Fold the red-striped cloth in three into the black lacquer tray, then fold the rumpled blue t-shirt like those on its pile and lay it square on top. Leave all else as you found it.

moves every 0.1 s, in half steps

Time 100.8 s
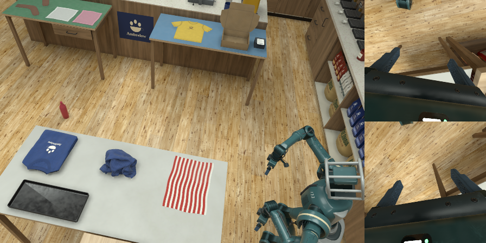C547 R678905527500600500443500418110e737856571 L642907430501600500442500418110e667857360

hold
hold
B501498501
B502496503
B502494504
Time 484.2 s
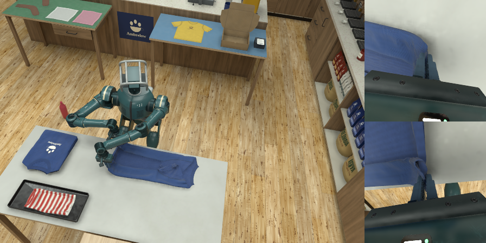C547 R406931587517598497403518518007e323888602 L394932534517599496403517518005e451871572

hold
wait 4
R504494498502500502500 L504496498
R510488497 L510488499502500502500
R518478497502500504500 L518478497502500504500
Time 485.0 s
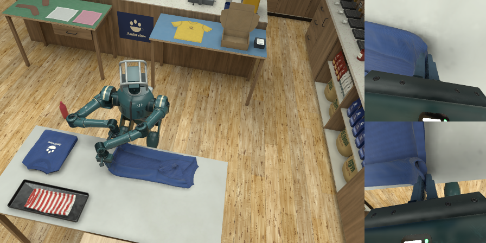C547 R406931587517599497403517518007e325887601 L394932534517599496403517518005e452871572

R524470498502500506500 L525470494502500506500
R531464494501502508500 L531462492501500508500
R535458495501502508500 L535458493501500508500
R539454493501500508500 L537454493503500508500
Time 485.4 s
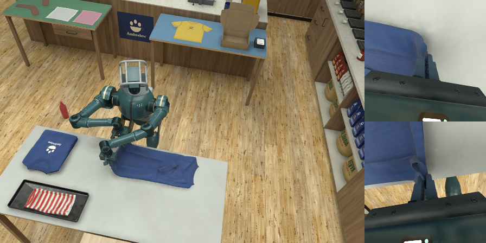C547 R412924586512599498402512518007e333881595 L400925533511599497402512518005e462866569

R539452493501500510500 L539452491503500508500
R539454493501500510500 L539454491501500510500
R537456495501500508500 L537456493501500510500
R532460496501500508500 L531460492503500508500
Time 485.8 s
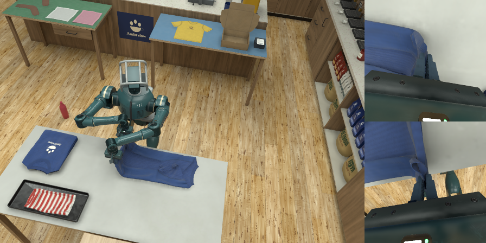C547 R421912585504600499402504518007e346873589 L409913531504600499402504519005e474860567

R526468496502500506500e537456495 L527468494502500506500
R518476495502500504500e522454502 L518478495502500504500
R512484497e516466503 L512484497
R506492498 L506492498e506490502
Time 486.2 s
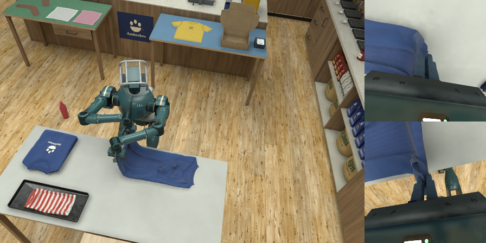C547 R426907584500600501402500518007e352864589 L414908530500600501402500519005e479859567

hold
hold
hold
hold
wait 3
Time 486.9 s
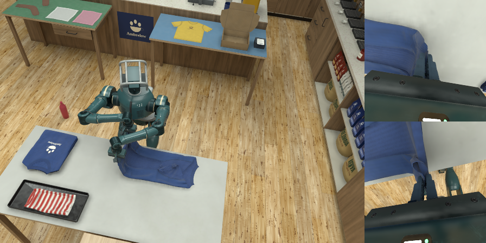C547 R426906584500600500402500518007e352864589 L414908530501600501402500519005e479858567

B500502500
R500500500500500502500 B500505500
L500500500500500502500 B500509500
B500513500
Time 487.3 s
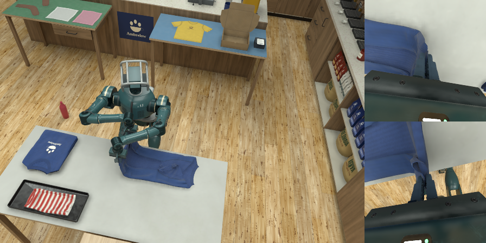C547 R429906583500600500402500518007e354864589 L416908529500600501402500519005e481858567

B500517500
B500521500
B500524500
B500527500
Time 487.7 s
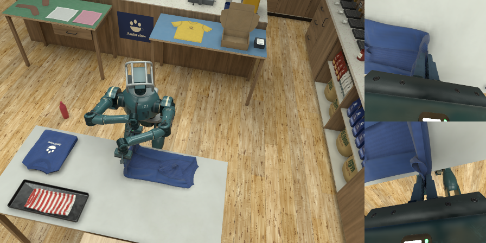C547 R438906582500600500402500518007e363864587 L426908528500600501402500519005e490858565

B500530500
B500533500
B500534500
B500535500
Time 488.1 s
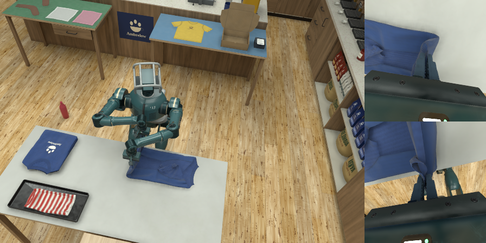C547 R452906579500600500402500518007e377864584 L440908525500600501402500519005e503858563

B500537500
B500538500
B500538499
B500538499
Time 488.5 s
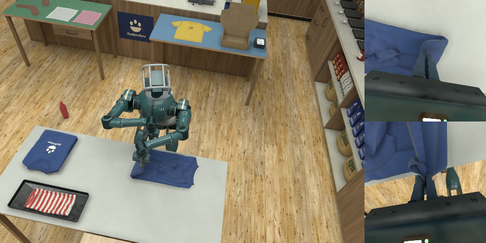C547 R467906576500600500402500518007e393864582 L454908522500600501402500519005e520858560

B500537500
B500536500
B500535500
B500533500
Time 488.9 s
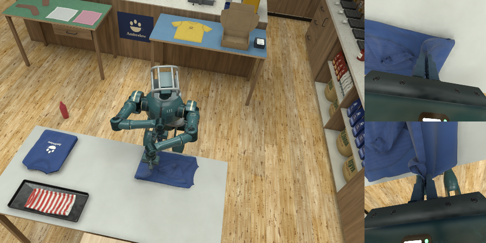C547 R484906573500600500402500519007e408864579 L472908519500600501402500519005e535858557

B500531500
B500528500
B500525500
B500521500
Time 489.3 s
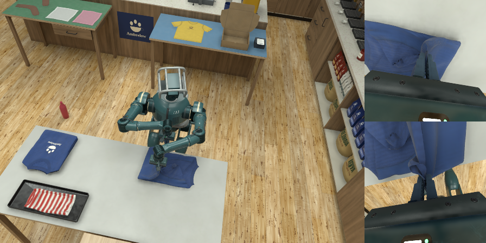C547 R496906571500600500402499518007e421864576 L483908517500600501402500519005e548858555

B500517500
B500514500
B500510500
B500506500
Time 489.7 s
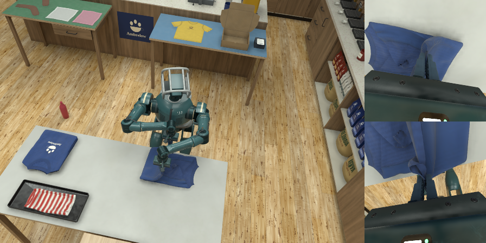C547 R501906570500600500402499518007e427864575 L489908516500600501402500519005e554858553

hold
hold
hold
hold
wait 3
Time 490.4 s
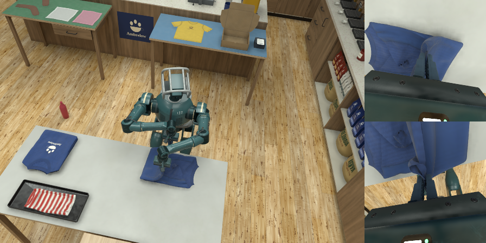C547 R501906570500600500402500518007e427864575 L489908516500600501402500519005e554858553

R506504498500500502500 L506504498500500502500
R512510497502500504500 L514510499500500504500
R524518496501500508500 L524518498501500508500
R533526494501500510500 L533524494503500510500
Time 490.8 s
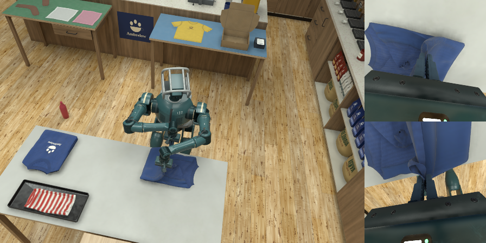C547 R504909569496600501402496518007e432864574 L492910516497600501402497519005e559859553

R539530493501500510500 L539528493503500512500
R543534493501500512500 L543532493501500512500
R545536491503500514500 L545534493501500514500
R547536492503500514500 L547534494503500514500
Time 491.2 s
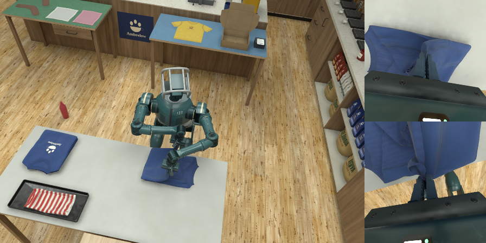C547 R512915568488599502402488518007e445865572 L499916515489599502402489519005e572864552

R543532493501500512500 L543532493503500514500
R539528495501500510500e560496505 L537528493503500512500
R535526495501500510500e556488508 L535526495503500512500
R531524492501500510500e552498508 L533524494501500512500
